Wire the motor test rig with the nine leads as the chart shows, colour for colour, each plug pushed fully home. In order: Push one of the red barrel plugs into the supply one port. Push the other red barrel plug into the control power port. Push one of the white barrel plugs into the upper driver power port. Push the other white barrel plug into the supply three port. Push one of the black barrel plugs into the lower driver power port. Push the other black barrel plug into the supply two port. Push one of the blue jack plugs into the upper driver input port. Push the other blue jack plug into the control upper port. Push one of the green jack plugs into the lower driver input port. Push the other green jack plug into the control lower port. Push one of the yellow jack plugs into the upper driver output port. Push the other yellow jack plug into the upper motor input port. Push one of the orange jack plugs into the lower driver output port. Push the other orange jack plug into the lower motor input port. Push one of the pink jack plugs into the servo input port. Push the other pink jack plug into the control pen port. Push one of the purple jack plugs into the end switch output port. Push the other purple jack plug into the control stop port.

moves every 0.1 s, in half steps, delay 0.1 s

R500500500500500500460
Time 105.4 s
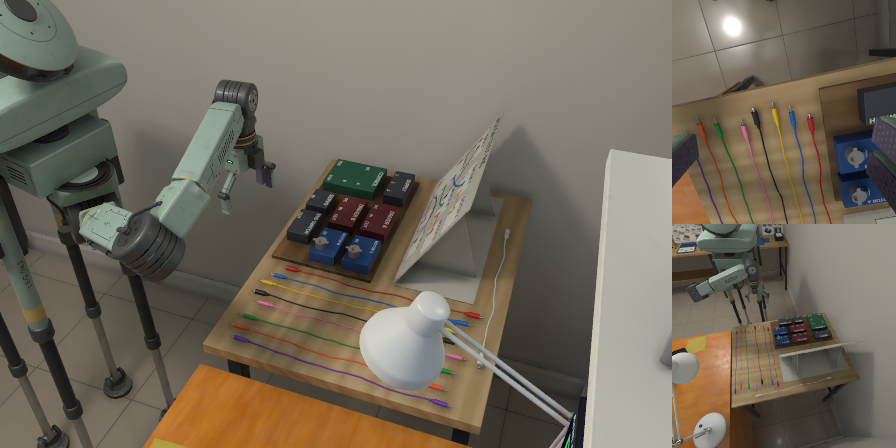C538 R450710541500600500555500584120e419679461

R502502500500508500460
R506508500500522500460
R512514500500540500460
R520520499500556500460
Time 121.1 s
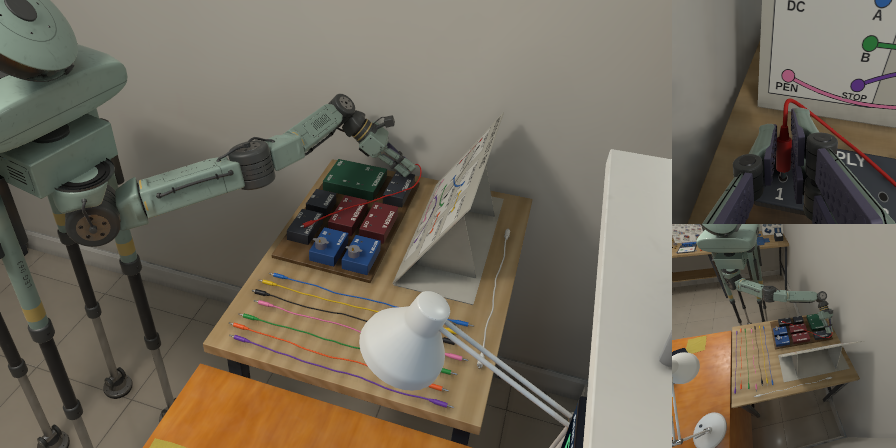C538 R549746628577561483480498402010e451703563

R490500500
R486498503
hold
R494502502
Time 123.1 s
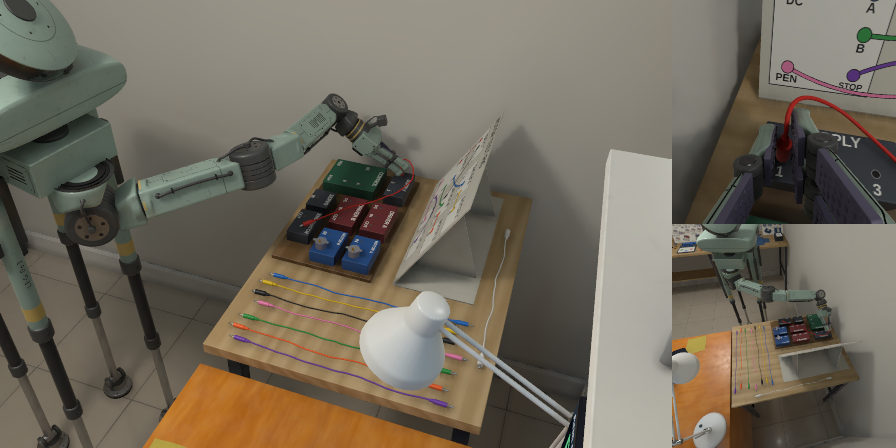C538 R545745629578560483480498402011e452702561

hold
hold
hold
hold
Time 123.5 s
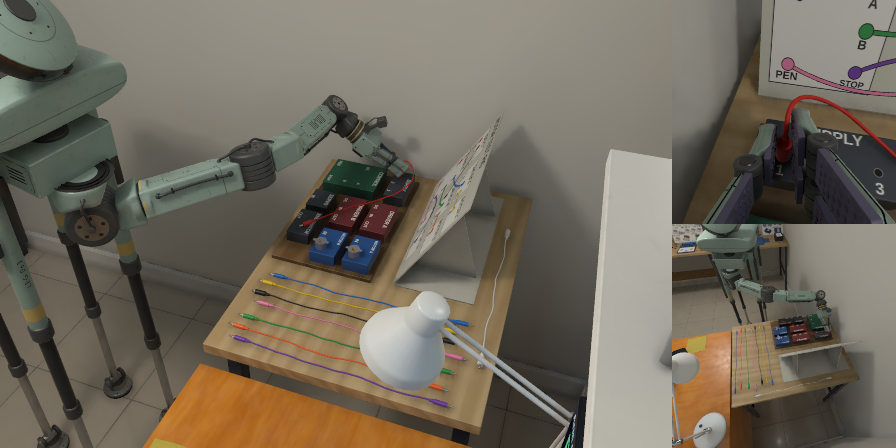C538 R545746629578560483480498402011e452702561

R500508500
R500504500500500502515
R500504500500500502510
hold
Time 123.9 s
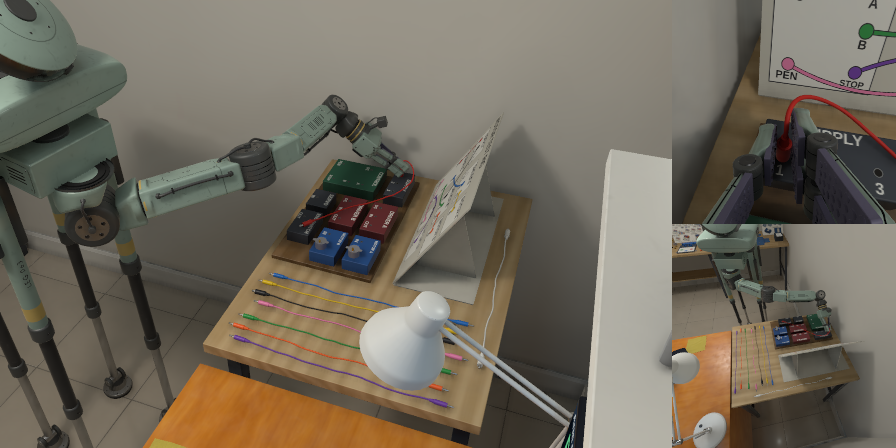C538 R545747629578561483480498402012e452702561

hold
hold
hold
R480484503
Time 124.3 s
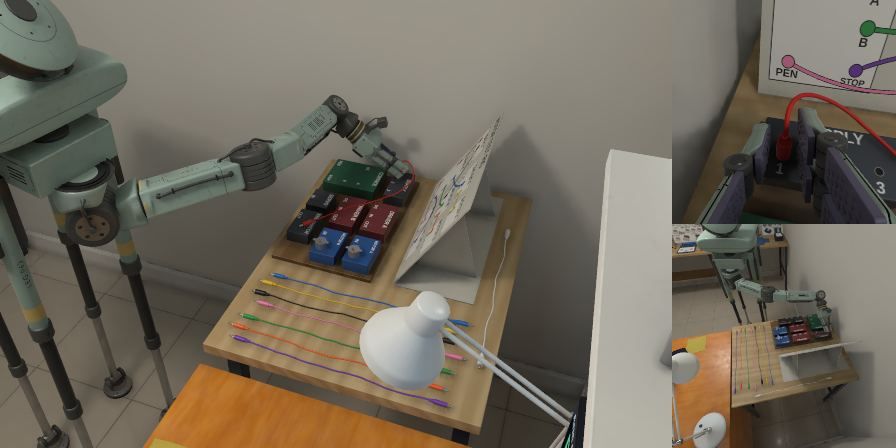C538 R545747629577561483481498402021e452702561

R458466506500500502500
R442452496496496510500
R433450476491490520500
R426456449487482532500
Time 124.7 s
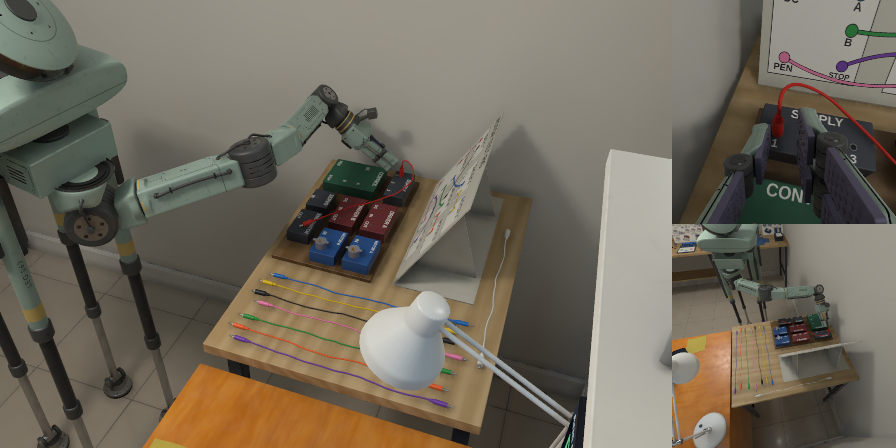C538 R535739629575565484483495402021e453697557

R417464423486478543500
R419472411488474546500
R420478407488472548500
R418484405490470548500
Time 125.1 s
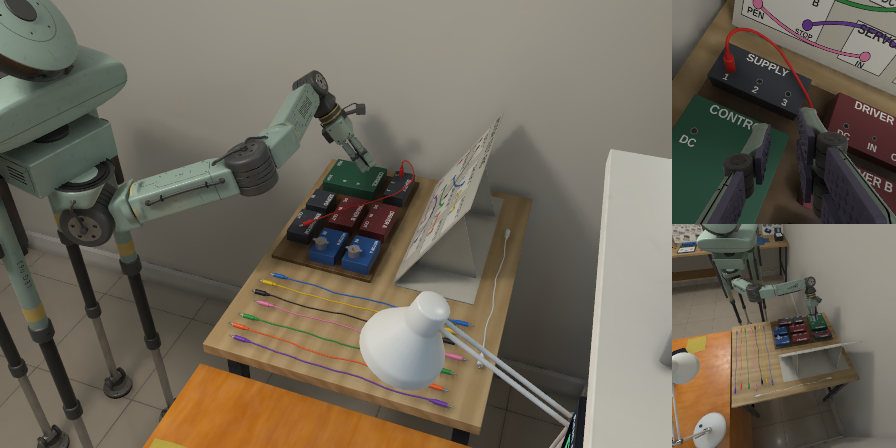C538 R518732612555583489504484401021e455687536

R414488405492468546500
R415492409496468544500
R415496407498468546500
R421504409500468544500
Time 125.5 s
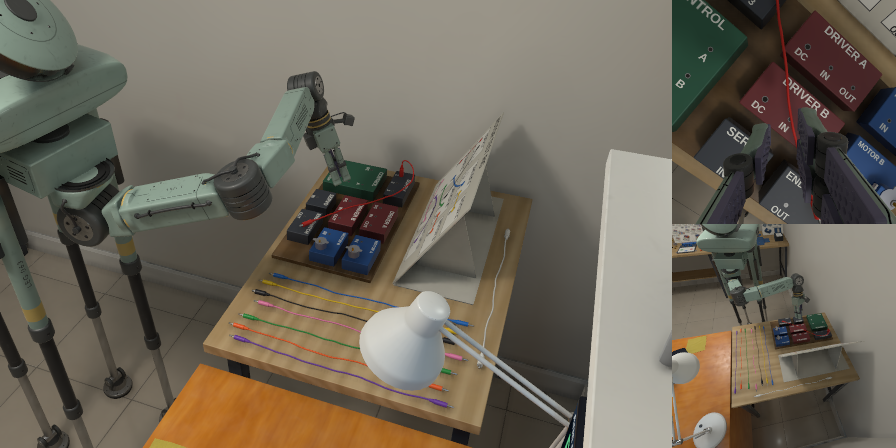C538 R499729592528596495533486407021e453685513

R429512415502468542500e479518417
R448532438503476532500e480510437
R466550459501484522500
R483556481
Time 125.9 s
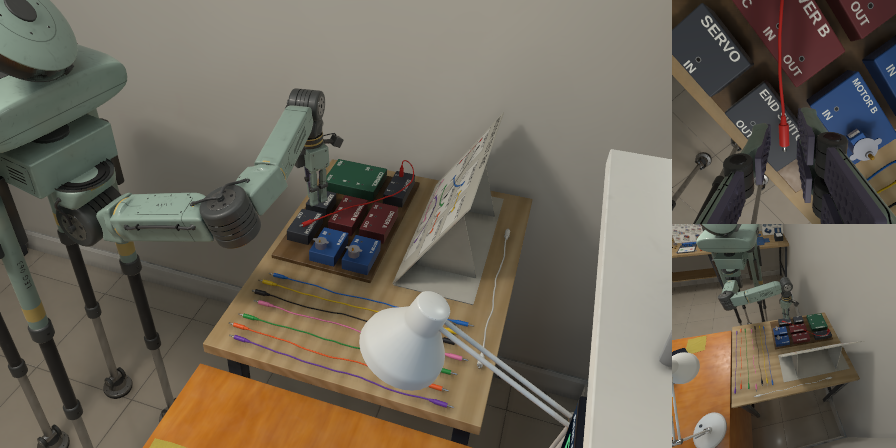C538 R486734576504600500553498415021e449688495

R496552494500498504500
R500532500
hold
R500502500
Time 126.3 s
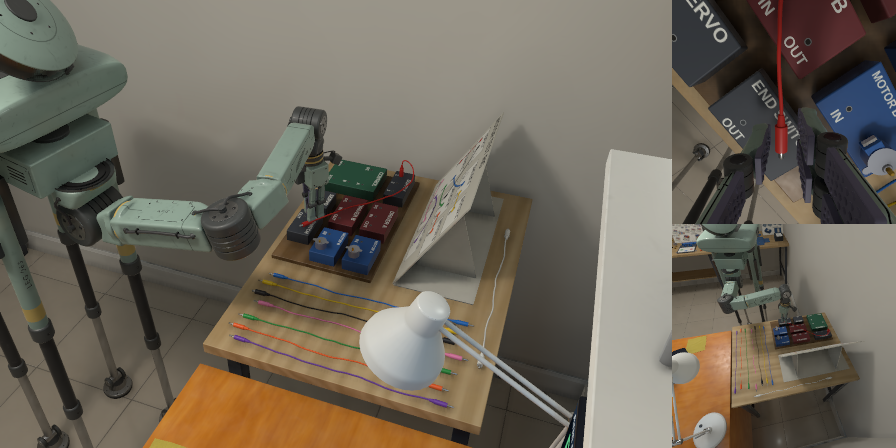C538 R484743575500600500555500417021e449693492

R500500500
R500502500
R500516502
R498532504
R498534502
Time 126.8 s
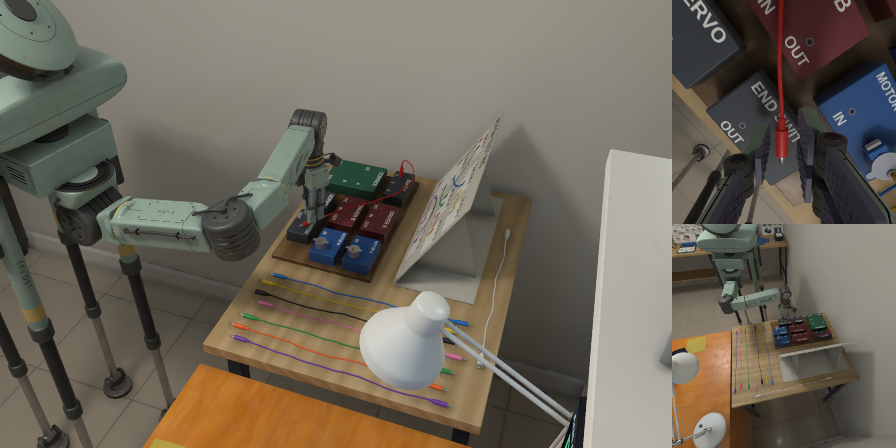C538 R484746575500600500555500417021e449694492

R496528500
R498516500
R500506500
R500506500500498502500
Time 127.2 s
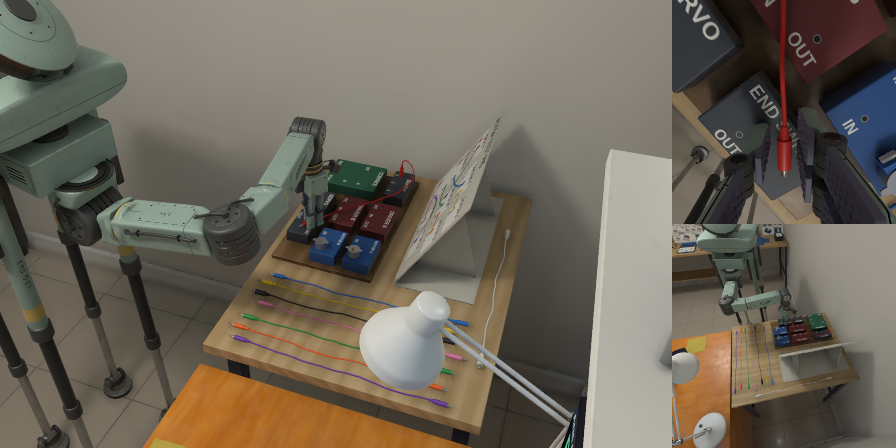C538 R484750575501600500555500417021e450696492

R500506500500498502490
R500506500500500500490
R500506500500500500490
R500506500500500500484
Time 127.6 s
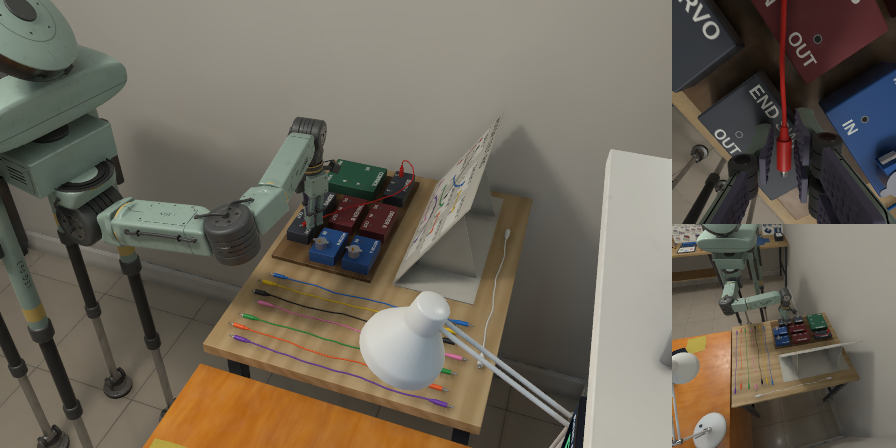C538 R484750575500600500556500417013e450696492

hold
hold
hold
hold
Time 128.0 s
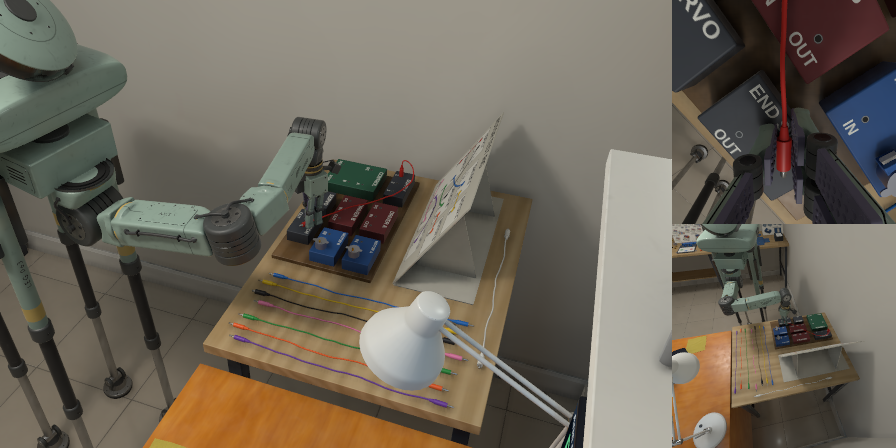C538 R484750575500600500556500417010e450696492

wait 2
R500478500
R502448504502502498500
R511422522506502490500
R522408541507504482500
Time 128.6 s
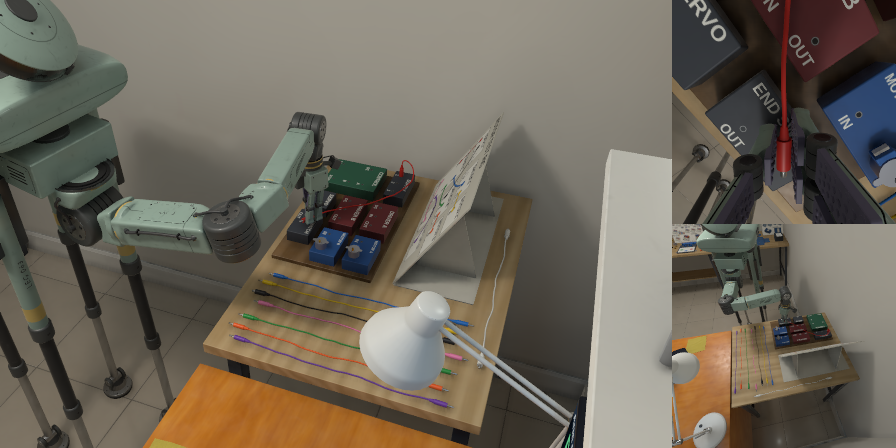C538 R484745576501600501555500417010e449694492

R530404557509504476500
R534400565513506472500
R535400569515506469500
R535404571515506469500e500460544
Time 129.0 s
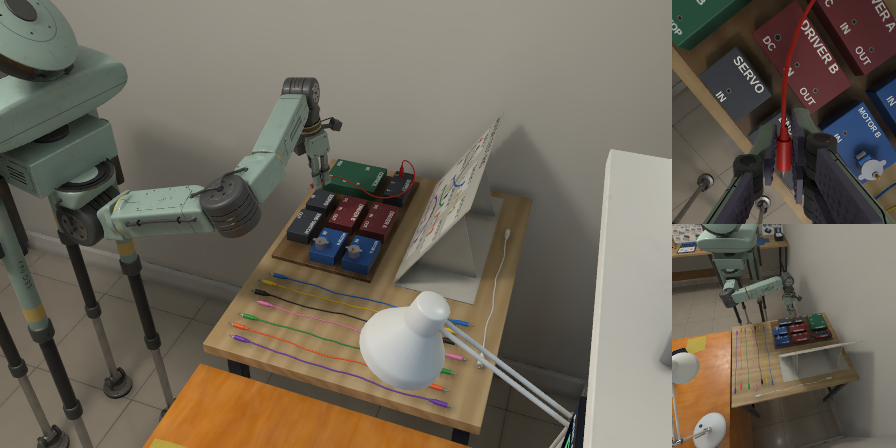C538 R490724587518598508552497415010e449683499

R537408573515506469500e500466546
R541412575515504469500e508486554
R547422574515504469500e512498558
R553432578517506469500e512504560
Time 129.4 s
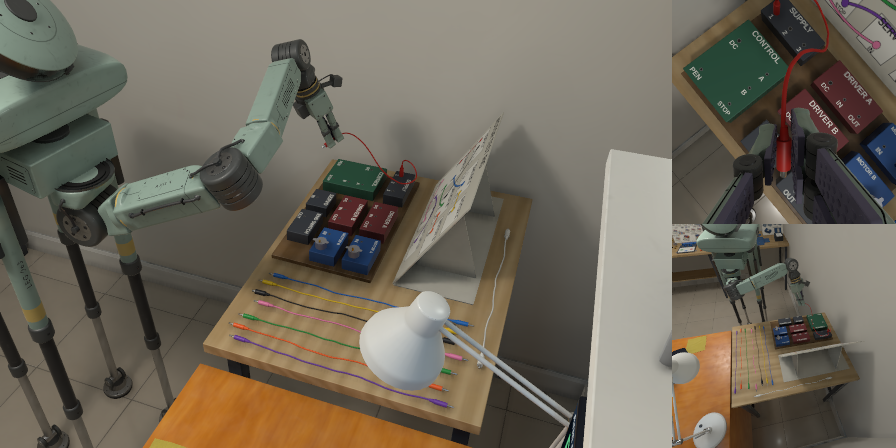C538 R498703603539591517548495412010e450676510

R557436584517506467500e512508566
R561440588517506467500e507502570
R567458588517504469500
R569478588517504469500
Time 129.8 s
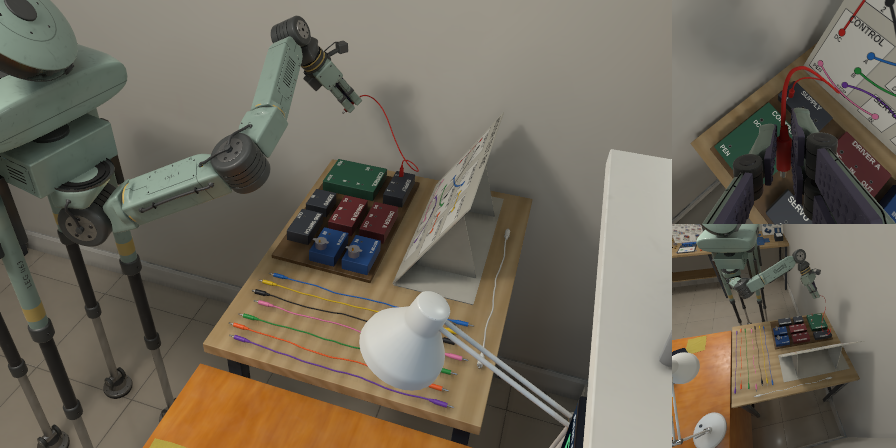C538 R510689621558577524543496410010e452676525

R559526572515504475500
R540574549511502482500
R523602519
R506616500502500496500
